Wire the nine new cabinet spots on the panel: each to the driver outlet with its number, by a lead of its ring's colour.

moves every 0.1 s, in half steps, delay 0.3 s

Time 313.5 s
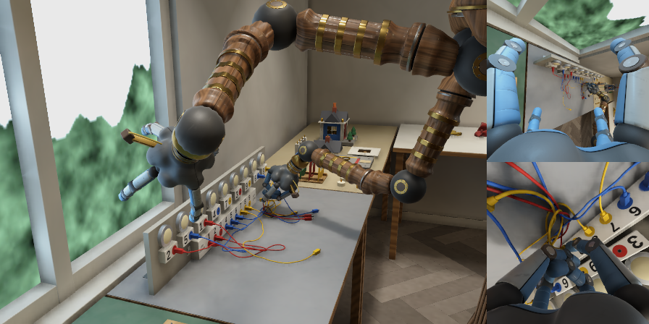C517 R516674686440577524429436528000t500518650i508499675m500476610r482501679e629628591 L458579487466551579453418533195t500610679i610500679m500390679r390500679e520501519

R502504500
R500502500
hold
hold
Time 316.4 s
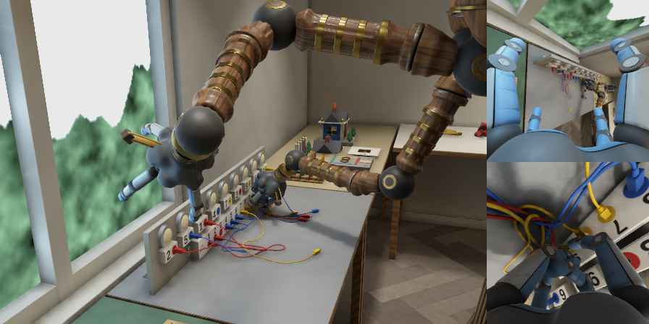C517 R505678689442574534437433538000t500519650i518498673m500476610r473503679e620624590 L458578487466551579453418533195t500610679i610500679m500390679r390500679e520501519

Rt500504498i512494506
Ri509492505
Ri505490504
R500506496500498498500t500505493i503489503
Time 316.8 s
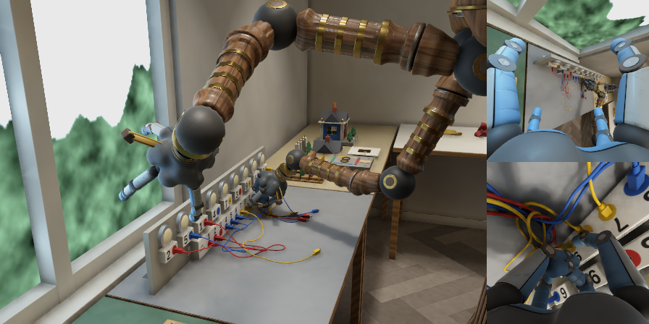C517 R506678689442574534437432538000t500518652i525499676m500476610r477500679e620624590 L458578487466551579453418533195t500610679i610500679m500390679r390500679e520501519

R510510496500490496500i502489502
R520514497500482494500i502489500
R526516497498480494500t500504495i504489499
R524516497498480494500i508491499
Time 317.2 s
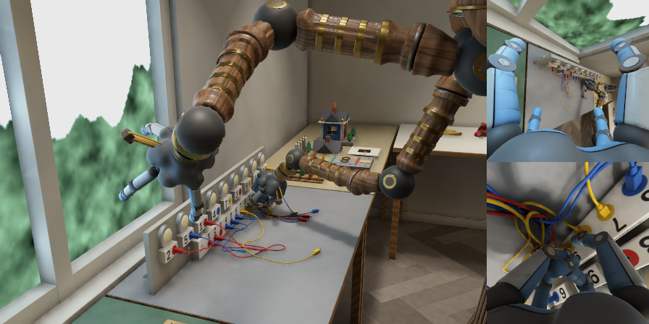C517 R505677689442574534437433538000t500518653i523498678m500477610r478500679e620624590 L458578487466551579453418533195t500610679i610500679m500390679r390500679e520501519

R514506500500486496500i505504499
Rt500504497i500508502
Ri497509503
Rt500504497i497507502
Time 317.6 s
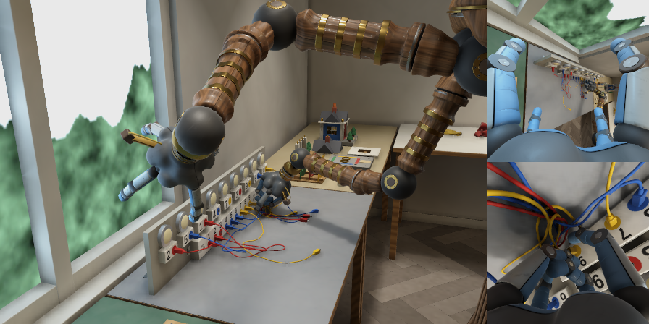C517 R509680688441576525429435529000t500519650i524489676m500476610r478500679e622625593 L458578487466551579453418533195t500610679i610500679m500390679r390500679e520501519

R502498500t500504498
Ri491502500r509500500
Ri483501491r519500489
Rt500505493i482501490r519500490
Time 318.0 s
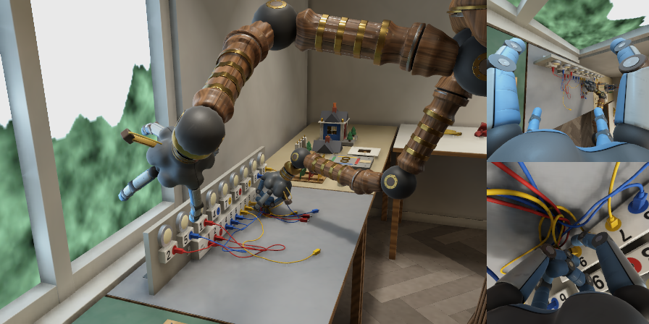C517 R510680688441577524428436528000t500518652i523499679m500476610r478500679e622625594 L458578487466551579453418533195t500610679i610500679m500390679r390500679e520501519

Rt500505492i482500488r518500488
Rt500505493i483501487r517501487
Ri483502488
Rr517501488
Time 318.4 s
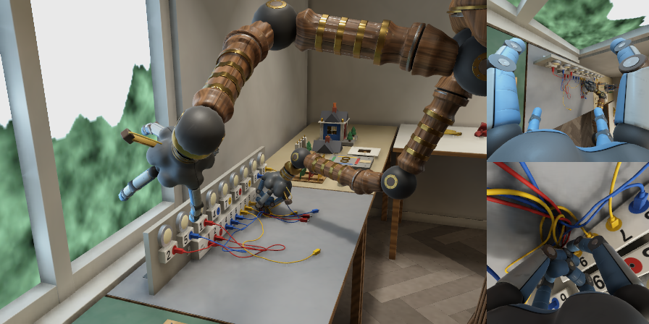C517 R510680688441577524428436528000t500518652i511499673m500476610r491500674e623625594 L458578487466551579453418533195t500610679i610500679m500390679r390500679e520501519

Rt500504496i485502489
hold
Rt500504497
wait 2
R498494504500502502500e482492497
R492490508
R484490509
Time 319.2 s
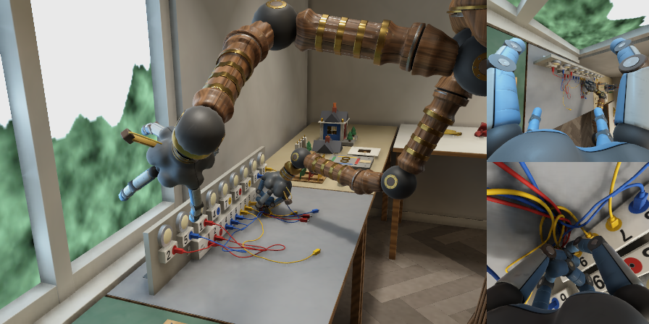C517 R510680688441577524428436528000t500518652i509499672m500476609r492500672e622625594 L458578487466551579453418533195t500610679i610500679m500390679r390500679e520501519

R476492511t500505493
R472492511i486508490r515506490
R468492511i485510490r516507489
R468494511t500504496
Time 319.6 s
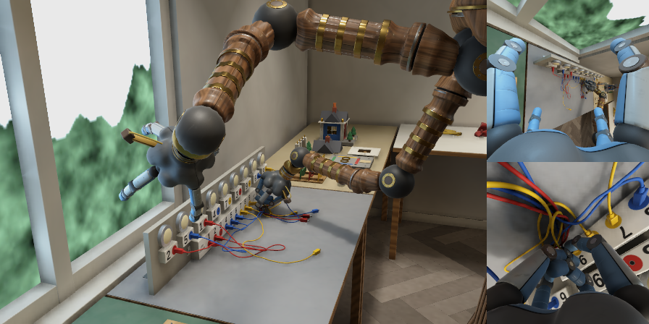C517 R509680689441577524429436529000t500518652i509494671m500476610r492496672e620624594 L458578487466551579453418533195t500610679i610500679m500390679r390500679e520501519

R468496509
R470498509t500504497
R474496511
R476492511
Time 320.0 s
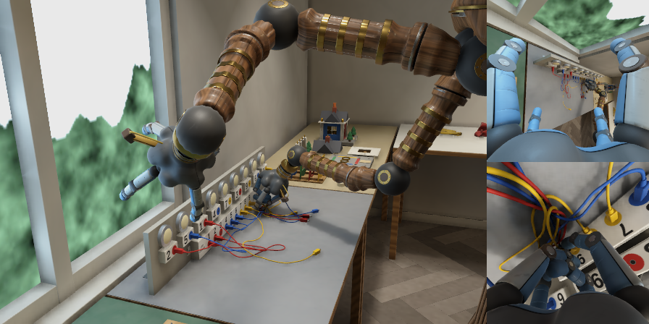C517 R507679690441578524428437529000t500519650i510486669m500476610r493488671e617622595 L458578487466551579453418533195t500610679i610500679m500390679r390500679e520501519

R476490511
R474488511
R476490507
R486492504
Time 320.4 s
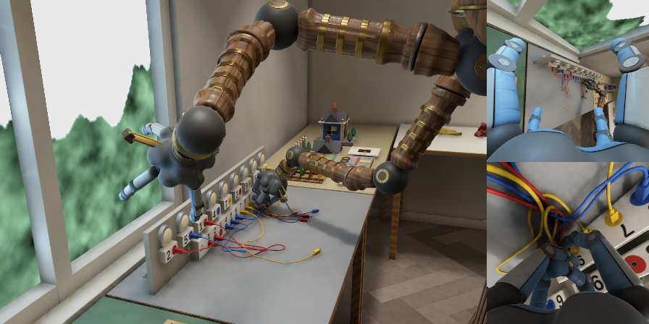C517 R506680690442578523428437529000t500518652i510484669m500476610r494486669e615622595 L458578487466551579453418533195t500610679i610500679m500390679r390500679e520501519

R498494498
R506496496
R510496494t500505495
hold
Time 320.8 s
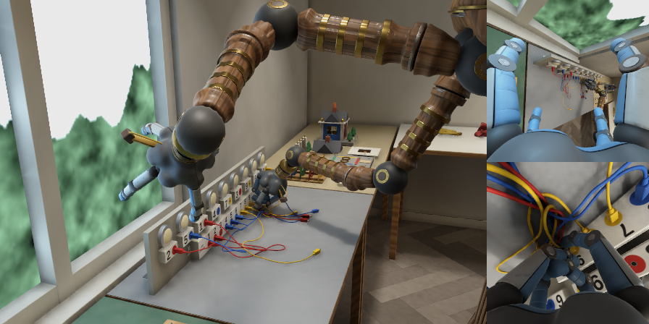C517 R506680690442578524428437529000t500518651i510484670m500476610r494486670e616622595 L458578487466551579453418533195t500610679i610500679m500390679r390500679e520501519

R500492498i483508489r516505489
Rt500504496r517504488
Ri483506488r518503488
R498492500500500502500t500504497i506501500r493500501
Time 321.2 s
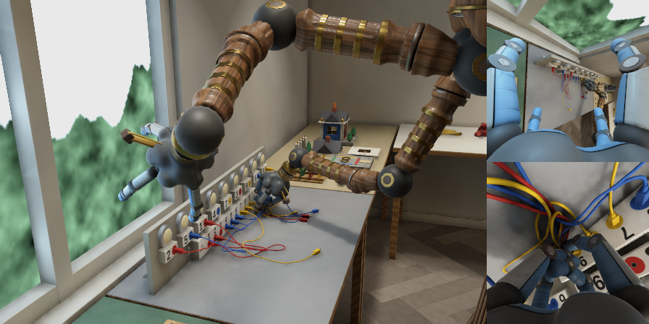C517 R509680689441577524428436528000t500519651i510493671m500476610r493496671e620624594 L458578487466551579453418533195t500610679i610500679m500390679r390500679e520501519

Ri509500501r491500501
Rt500504498
Rt500504496i509500500r491502500
Rt500505493i511501502r489502502
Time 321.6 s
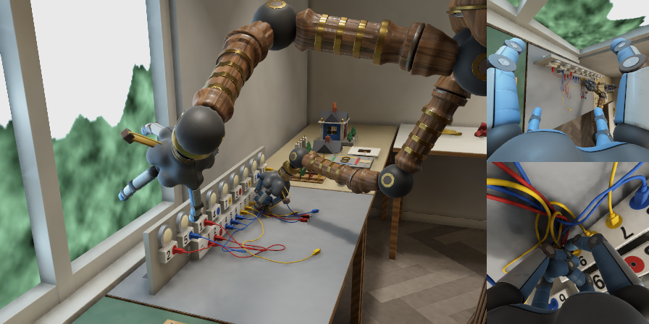C517 R509680689440577524429436529000t500518653i512493671m500476610r491495672e620624594 L458578487466551579453418533195t500610679i610500679m500390679r390500679e520501519

Ri506503505r492502505
Ri498505503r498502504
Ri495504502r502502503
Ri497503502r501502502
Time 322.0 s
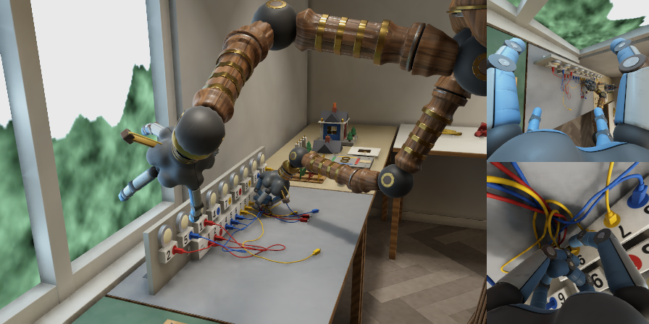C517 R508679689440576524429436528000t500518651i524494672m500476610r479497673e620624594 L458578487466551579453418533195t500610679i610500679m500390679r390500679e520501519

Ri500501503r500501502
Ri501501503
Rt500504497r500500501
hold
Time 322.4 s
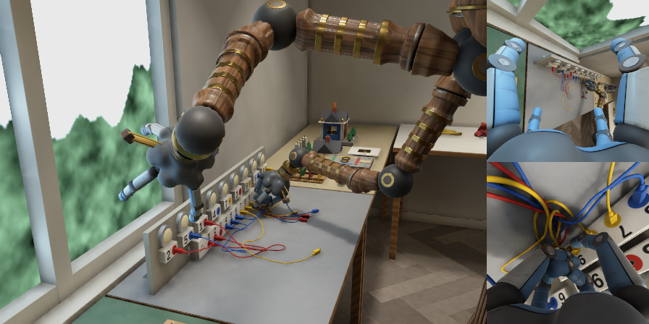C517 R508679689440576524429436528000t500519651i521499676m500476610r478499677e620624594 L458578487466551579453418533195t500610679i610500679m500390679r390500679e520501519

R504496498t500504498
R514480494
R528462489500502500500
R549452480500512500500t500505493
R561454474500524500500e559524474
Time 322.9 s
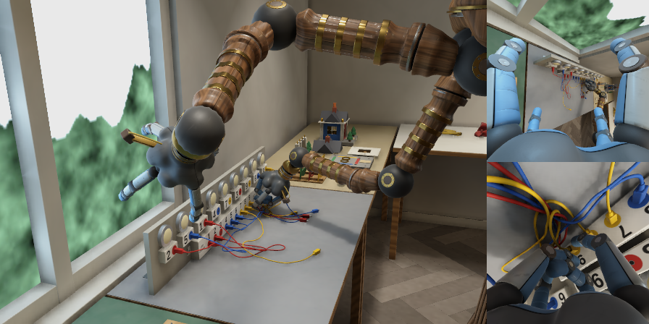C517 R508679689440576524429436529000t500518652i522500679m500476610r478500679e620624594 L458578487466551579453418533195t500610679i610500679m500390679r390500679e520501519

R553472478500540500500t500505493e549518472
R535490483500552500500e527508471
R525500485500558500500
R520502487500560500500t500504496
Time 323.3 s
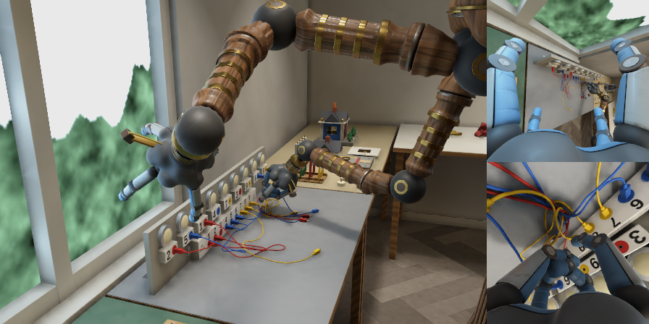C517 R518670685443577530432436535000t500518651i522500679m500476610r478500679e631629590 L458578487466551579453418533195t500610679i610500679m500390679r390500679e520501519

R522502487500560500500t500504497
R524500487500560500500
R524500487500562498500t500504497
R522500487500562498500t500504497
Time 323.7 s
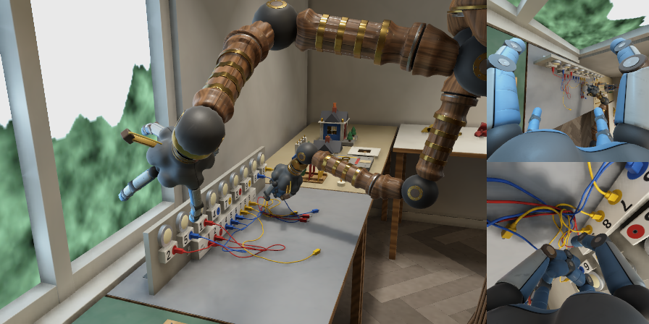C517 R525669683457576548449435557000t500519650i522500679m500476610r478500679e636630584 L458578487466551579453418533195t500610679i610500679m500390679r390500679e520501519

R522500489500560500500t500504498e417462459
R522500491500560500500t500504496e413456467
R522498489500560498500t500505493
R522498491500560498500
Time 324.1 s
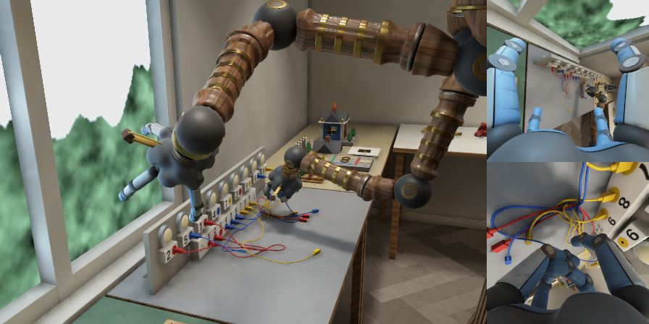C517 R531669681486576563484436575000t500518653i522500679m500476610r478500679e626626577 L458578487466551579453418533195t500610679i610500679m500390679r390500679e520501519

R522500493500560498500
R522500495498560500500t500504495
R524498495498560500500
R524498495500558500500t500504496
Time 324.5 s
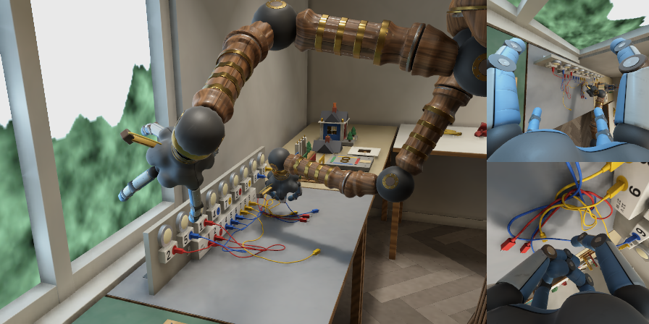C517 R537669679515576563519436574000t500518651i522500679m500476610r478500679e610617571 L458578487466551579453418533195t500610679i610500679m500390679r390500679e520501519

R518498497500546500500
R514498498500530500500t500504497
R510502498498516500500t500504497
R504504500t500504497
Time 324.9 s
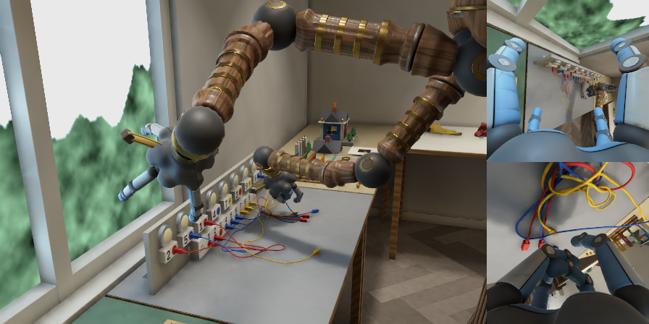C517 R543670677541577550550436559000t500518650i522500679m500476610r478500679e595607576 L458578487466551579453418533195t500610679i610500679m500390679r390500679e520501519

R502504500t500504498
Rt500504496
Rt500505493
hold
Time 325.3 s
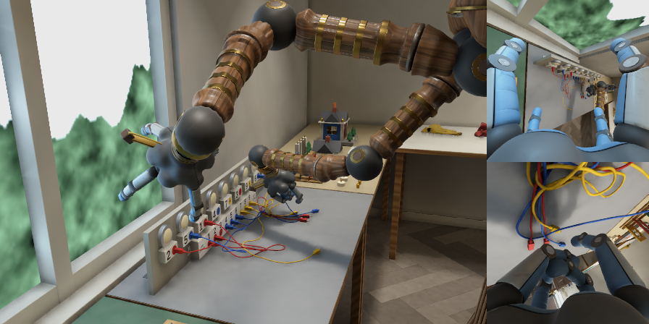C517 R545670677548577542558436551000t500518653i522500679m500476610r478500679e590604579 L458578487466551579453418533195t500610679i610500679m500390679r390500679e520501519

hold
R508510504
R516522511
R522538515502502498500e499502518
R522548515t500504496
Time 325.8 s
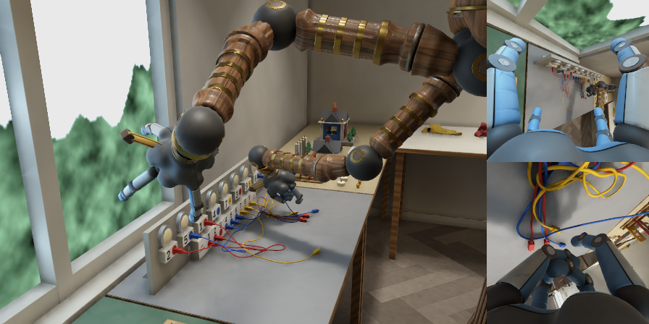C517 R545670677548577542558436551000t500519650i522500679m500476610r478500679e590604579 L458578487466551579453418533195t500610679i610500679m500390679r390500679e520501519

R508544504t500504497
R494536494t500504497
R485518483t500504497
R481504479t500504498
